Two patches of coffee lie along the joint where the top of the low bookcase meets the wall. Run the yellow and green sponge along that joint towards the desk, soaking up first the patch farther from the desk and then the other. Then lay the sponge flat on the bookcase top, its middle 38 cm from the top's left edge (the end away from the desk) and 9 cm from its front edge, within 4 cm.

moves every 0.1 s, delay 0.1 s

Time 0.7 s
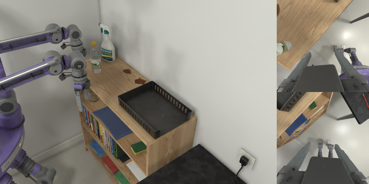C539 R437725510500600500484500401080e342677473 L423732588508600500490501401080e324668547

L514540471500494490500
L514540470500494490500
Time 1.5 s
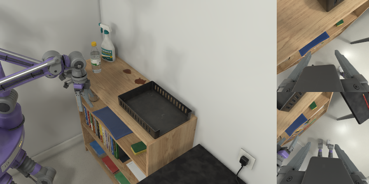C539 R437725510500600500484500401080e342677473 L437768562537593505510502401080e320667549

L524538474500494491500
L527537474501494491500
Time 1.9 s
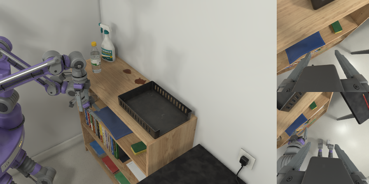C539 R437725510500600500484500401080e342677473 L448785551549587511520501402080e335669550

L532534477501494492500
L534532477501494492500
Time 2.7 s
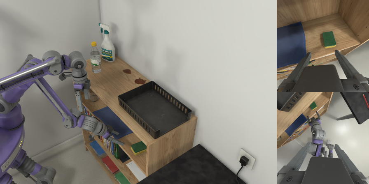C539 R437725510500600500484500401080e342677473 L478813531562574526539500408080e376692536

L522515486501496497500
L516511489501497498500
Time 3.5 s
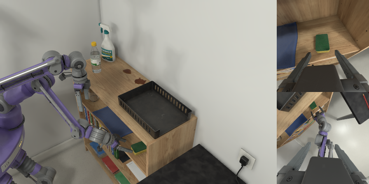C539 R437725510500600500484500401080e342677473 L488819525563571531544500410080e385705530

L511508506
L519513510
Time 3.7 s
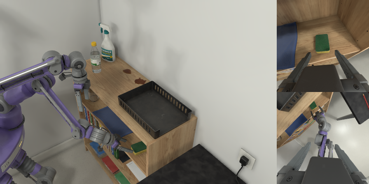C539 R437725510500600500484500401080e342677473 L489820526563571531544500410080e385705530

L525517513
L527519514
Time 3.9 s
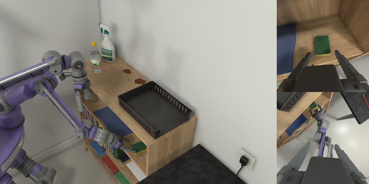C539 R437725510500600500484500401080e342677473 L494823528563571531544500410080e388709531

L527520514500501499500
L522517512
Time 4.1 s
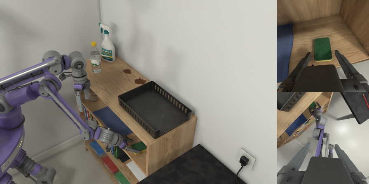C539 R437725510500600500484500401080e342677473 L499827530563571531544500410080e391714532

L516513508
L510508504
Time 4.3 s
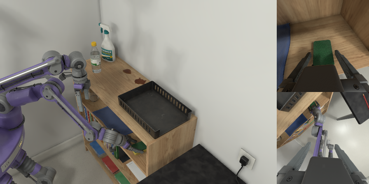C539 R437725510500600500484500401080e342677473 L505831534564570531543500410080e394719533

L504504501
hold
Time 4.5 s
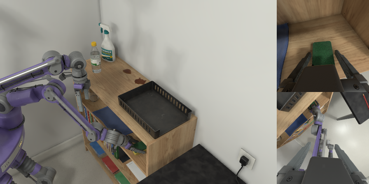C539 R437725510500600500484500401080e342677473 L506833534564570531543500410080e395722534

L500500500500500500466
hold
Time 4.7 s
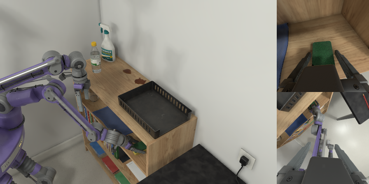C539 R437725510500600500484500401080e342677473 L506833534564570531543500410080e395722534

hold
hold
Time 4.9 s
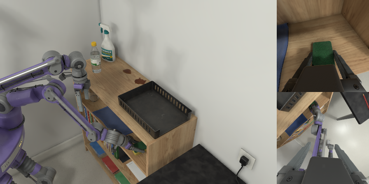C539 R437725510500600500484500401080e342677473 L506833534564570531543500410059e395722534

hold
hold
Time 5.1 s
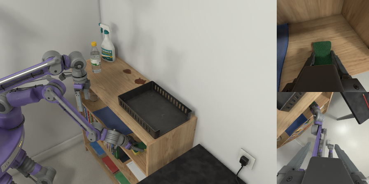C539 R437725510500600500484500401080e342677473 L506833534564570531543500410049e395722534

hold
hold
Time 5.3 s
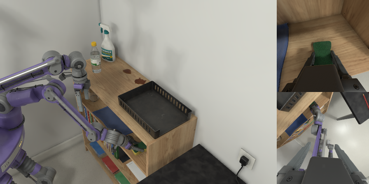C539 R437725510500600500484500401080e342677473 L506833534564570531543500410048e395722534

L494493499
L486485498500499500500
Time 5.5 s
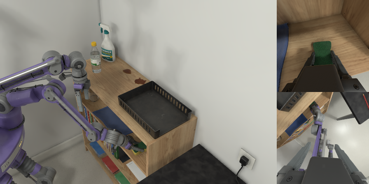C539 R437725510500600500484500401080e342677473 L506833534564570531543500410048e395722534

L479478497
L473474497500499500500
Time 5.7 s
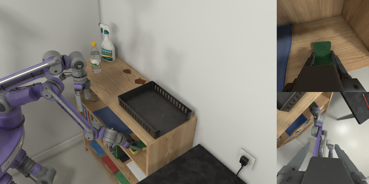C539 R437725510500600500484500401080e342677473 L502828534564570531544500410048e394718533

L467470499500498500500
L462467500500497500500
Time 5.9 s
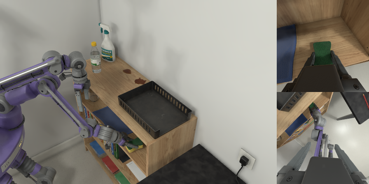C539 R437725510500600500484500401080e342677473 L496822533564570532545500411048e390711533

L460466501500497500500
L460465502500497500500
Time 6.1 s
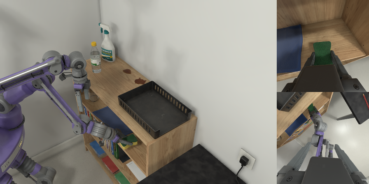C539 R437725510500600500484500401080e342677473 L487815533563570533547499412048e384703534

L461465503500497500500
L462466504500497500500
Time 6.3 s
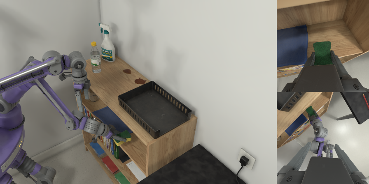C539 R437725510500600500484500401080e342677473 L478807534562570534549499413048e377694535

L462465507500497499500
L463464508500497499500
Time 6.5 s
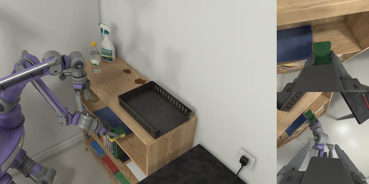C539 R437725510500600500484500401080e342677473 L470799535562570535550499414048e370687536

L464464510500497500500
L465463513500497500500
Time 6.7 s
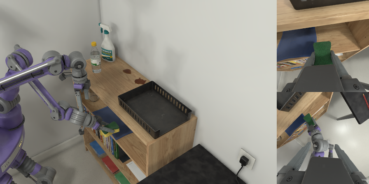C539 R437725510500600500484500401080e342677473 L461791536561570536552499415048e360680539

L468462517500496499500
L471462521500496499500
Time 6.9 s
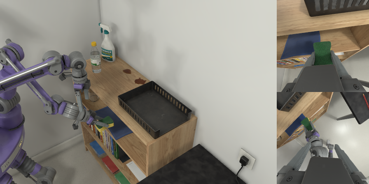C539 R437725510500600500484500401080e342677473 L454783540561570538554498416048e350674543

L476463526500496500500
L481463531501496500500
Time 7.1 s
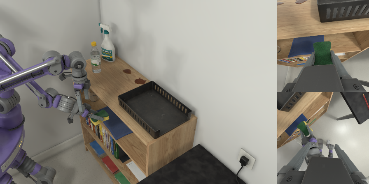C539 R437725510500600500484500401080e342677473 L448774545560570539557498418048e339670547

L488465537501496500500
L494468541501496500500
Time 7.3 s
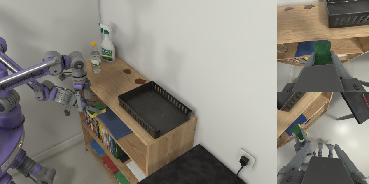C539 R437725510500600500484500401080e342677473 L444766552558570541559498419048e328668551

L502473544501497499500
L508478547501497500500
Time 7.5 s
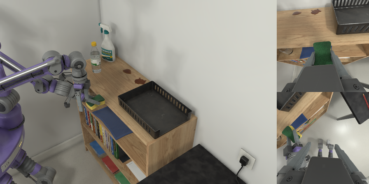C539 R437725510500600500484500401080e342677473 L443759561557570543561499421048e320667552

L512483548501496500500
L516487548501496500500
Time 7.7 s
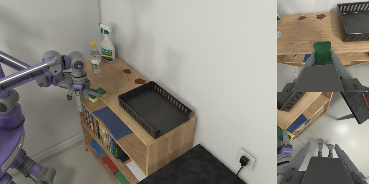C539 R437725510500600500484500401080e342677473 L445755572556570545563499423048e317667551

L519491548501496501500
L521494548501496501500
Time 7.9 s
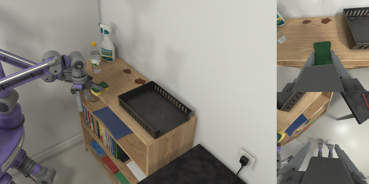C539 R437725510500600500484500401080e342677473 L449752583554570546565500424048e319667550

L522497547501497500500
L523499547500497500500
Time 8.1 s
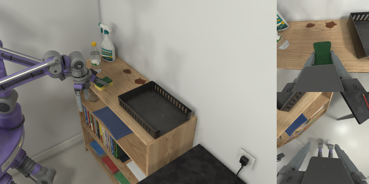C539 R437725510500600500484500401080e342677473 L452751591552570548567500426048e325668549

L523501548500497501500
L522502548501497501500
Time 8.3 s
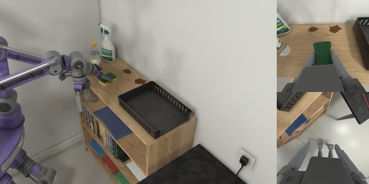C539 R437725510500600500484500401080e342677473 L459751604551571549569500428048e332668550

L521504548501497500500
L520505548500497500500
